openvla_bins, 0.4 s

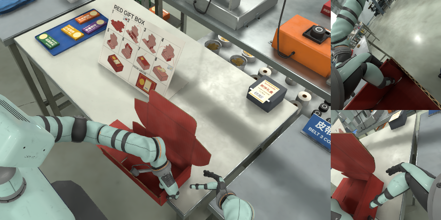R 117 236 1074, -84 -11 54, 55 -29 79, 81, tips 13 -10 103, 17 89 104, 4 90 105. L 14 298 1082, 0 63 78, -66 -58 47, 3, tips 13 -20 104, 18 -36 103, 4 -35 103. Base. Camera 1870, -1 -62 -78

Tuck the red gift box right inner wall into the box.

128 128 128 128 128 128 255 128 128 128 128 128 128 128 128 128 123 125 129 128 149 155 0 128 128 128 128 128 128 128 128 128 128 128 128
